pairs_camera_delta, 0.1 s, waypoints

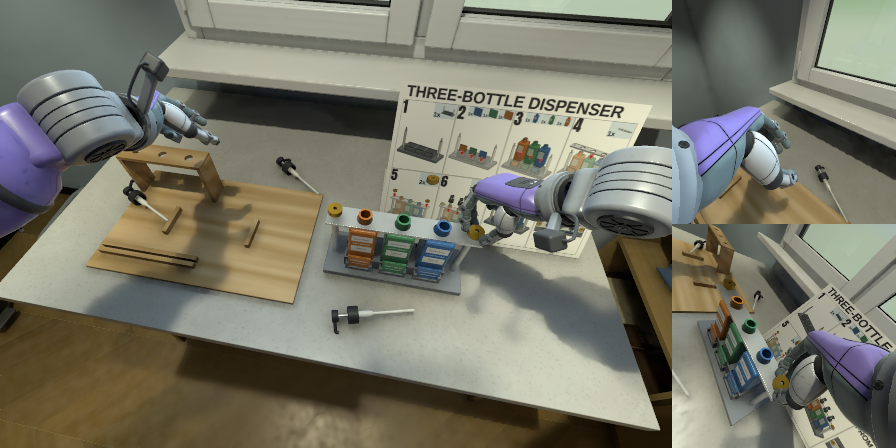R 232 10 510, 0 58 82, -41 -74 53, 17, tips 14 30 124, 24 62 126, 6 63 126, -10 42 56. L -220 -154 518, 46 12 88, 67 60 -43, 34, tips 15 -22 125, 24 -71 125, 7 -71 125, -10 -40 66. Base. Head 3 54. Camera 573, 0 -58 -81

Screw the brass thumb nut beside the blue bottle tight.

R: position x=+0 y=+0 z=+0 rotation rx=+0.0 ry=+12.8 rz=+17.9 grip=-15 thumb thumb_x=+4 thumb_y=+15 thumb_z=-4 index index_x=-2 index_y=-7 index_z=-2 middle middle_x=+0 middle_y=-8 middle_z=-3 ring ring_x=+0 ring_y=+0 ring_z=+0 | L: position x=+1 y=+0 z=-1 grip=+1 thumb thumb_x=+0 thumb_y=+0 thumb_z=+0 index index_x=+1 index_y=-1 index_z=+0 ring ring_x=+0 ring_y=+0 ring_z=+0 | base forward=-1 left=+0 turn_left=+0.0 | head pan=-0.1 tilt=-0.1
